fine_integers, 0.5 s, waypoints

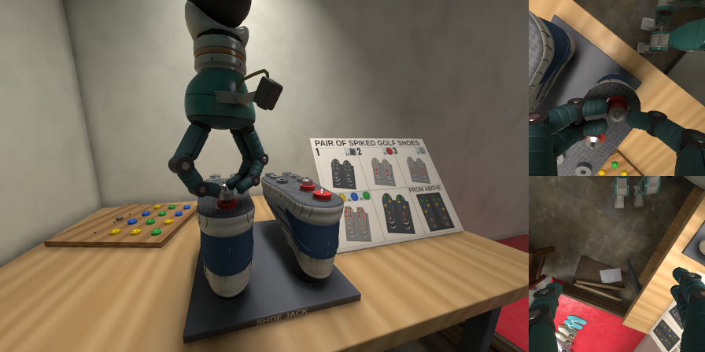R 412 -152 347, 0 0 -100, 1 100 0, 126, tips 0 -75 146, 12 74 147, -12 74 147. L 295 267 186, 0 0 -100, -100 -6 0, 19, tips 0 19 129, 12 -17 131, -12 -17 130. Base. Head 46 11. Camera 171 67 256, 68 70 -19, 72 -70 0
41232,-15157,34668,-93,-31408,-36,12610,0,-7490,14558,1151,7364,14674,-1152,7364,14674,29464,26719,18637,22903,-21460,-30,1864,0,1852,12939,1151,-1731,13060,-1151,-1712,13017,0,0,0,7984,1933

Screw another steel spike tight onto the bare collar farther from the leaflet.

41237,-15147,34661,-90,-31406,-35,12610,0,-7487,14559,1152,7360,14675,-1151,7360,14675,29483,26718,18142,30919,-5574,-115,1929,0,1844,13007,1151,-1758,13074,-1152,-1738,13030,12,16,-1,7975,1934
